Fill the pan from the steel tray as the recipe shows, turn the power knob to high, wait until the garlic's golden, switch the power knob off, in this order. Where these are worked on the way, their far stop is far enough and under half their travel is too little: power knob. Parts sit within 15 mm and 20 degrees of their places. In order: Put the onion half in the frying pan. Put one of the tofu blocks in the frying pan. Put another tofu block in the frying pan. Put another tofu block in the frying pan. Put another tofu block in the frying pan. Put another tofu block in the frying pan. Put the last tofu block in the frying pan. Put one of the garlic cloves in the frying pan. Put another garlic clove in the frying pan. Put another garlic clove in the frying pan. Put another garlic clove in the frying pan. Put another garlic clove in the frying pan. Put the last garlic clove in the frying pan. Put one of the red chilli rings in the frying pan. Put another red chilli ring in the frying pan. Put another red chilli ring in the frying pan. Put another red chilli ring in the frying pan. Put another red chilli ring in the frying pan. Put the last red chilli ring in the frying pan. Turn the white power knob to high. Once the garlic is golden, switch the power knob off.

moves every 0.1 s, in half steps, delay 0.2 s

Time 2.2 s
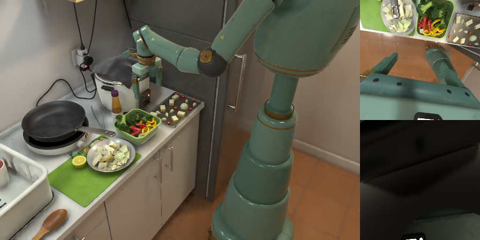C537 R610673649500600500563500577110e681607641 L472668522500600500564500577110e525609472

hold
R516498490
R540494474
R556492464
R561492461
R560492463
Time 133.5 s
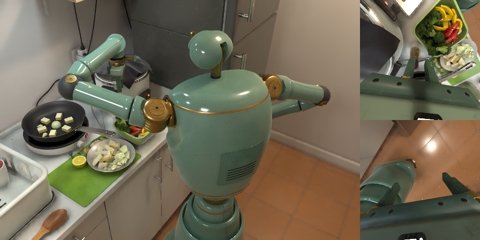C537 R599787567500600500592500540110e661696559 L439695568499600500498500400024e406651503

L596556523
L592562522500504498500
L588570519
L584574519
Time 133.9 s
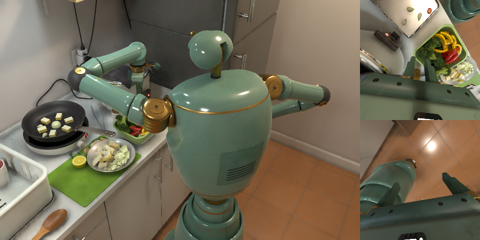C537 R599787567500600500592500540110e661696559 L460707573499600499497499400024e410652518

L576578518502502498500
L568578516
L557572513
L543562511500502498500
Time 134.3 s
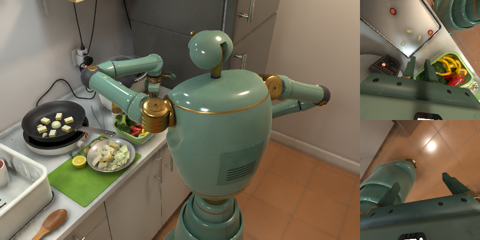C537 R599787568500600500592500540110e661696559 L477723577499600500495500400024e417659533

L527548506
L516536502
L508518501
L504506501
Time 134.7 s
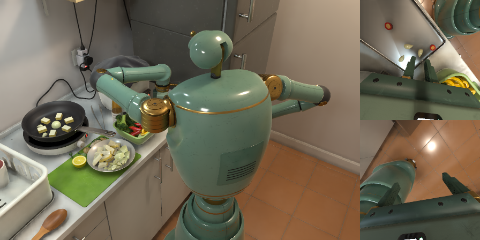C537 R599787568500600500592500540110e661696559 L484735578499600499494499400024e423667541

hold
L500500498
hold
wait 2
L498514498
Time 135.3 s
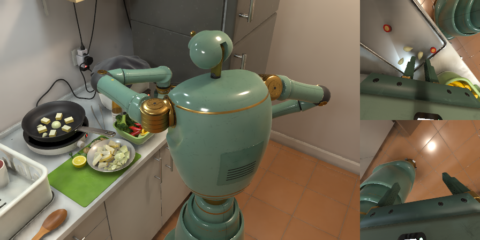C537 R599787567500600500592500540110e661696559 L485736579500600500494500400024e424669542

L496528497500502500500
L496534497
L498532498
L500526498
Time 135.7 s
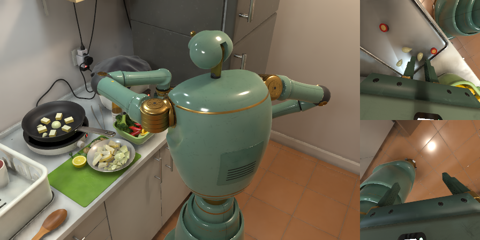C537 R599787567500600500592500540110e661696559 L485740578500600500493500400024e424671542

L500516500
hold
hold
L500498500500500500487
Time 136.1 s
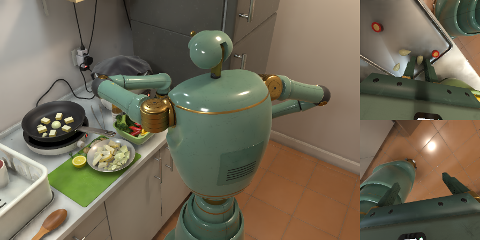C537 R599787568500600500592500540110e661696559 L485745578500600500493500400024e424675542

hold
hold
hold
hold
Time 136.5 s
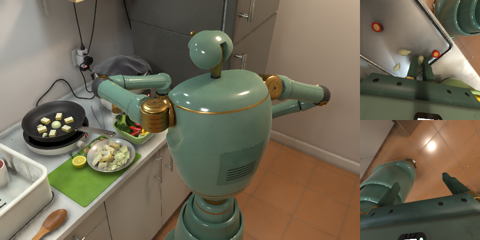C537 R599787568500600500592500540110e661696559 L485745578500600500493500400013e424675542

hold
L500480498
L500456498
L491436495500506500500
L479422491500510500500
L464412486500514500500
